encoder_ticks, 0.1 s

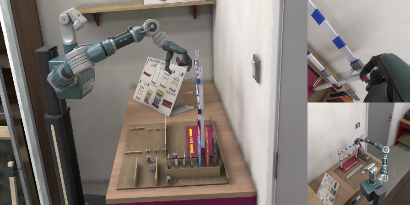R joints 124 38 -102 73 94 -71 10, 668 -182 421, 10 -19 -98, 93 38 2, 42, tips 15 7 120, 15 84 119, 7 43 74, -10 41 66, -21 39 60. Torso joints 664. Base. Camera 1059 -1730 903, -30 88 -36, 95 29 -8
3459,2481,884,2884,3113,1242,2162,42,15,7,120,15,84,119,7,43,74,-10,41,66,-21,39,60,664,0,0,2048

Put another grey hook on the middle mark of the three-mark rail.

3439,2619,900,3037,3131,1315,2104,28,16,17,107,16,74,108,6,44,73,-10,41,65,-21,39,60,664,0,0,2048
